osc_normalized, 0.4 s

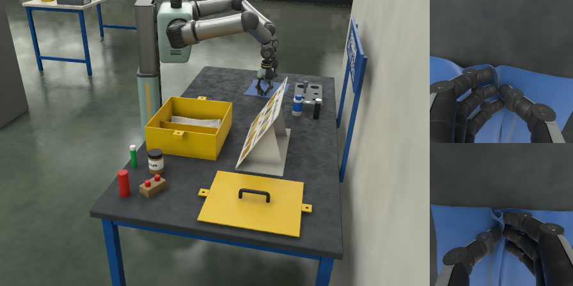R 543 -93 19, -1 -1 -100, -96 29 1, 0, tips 0 -9 146, 23 10 146, 0 9 147, -23 11 146. L 603 91 20, 1 0 -100, 96 -29 1, 0, tips 0 5 146, 23 -19 146, 0 -12 147, -23 -1 146. Base. Camera 155 -2252 912, 4 87 -49, 100 -4 1

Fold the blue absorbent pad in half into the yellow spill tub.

[0.001, 0.002, 0.013, 0.000, 0.000, 0.000, 1.00, 0.000, 0.000, 0.000, 0.000, 0.000, 0.000, 0.000, 0.000, 0.000, 0.000, 0.000, 0.000, 0.000, -0.003, 0.016, 0.000, 0.000, 0.000, 1.00, 0.000, 0.000, 0.000, 0.000, 0.000, 0.000, 0.000, 0.000, 0.000, 0.000, 0.000, 0.000, 0.000, 0.000, 0.000]
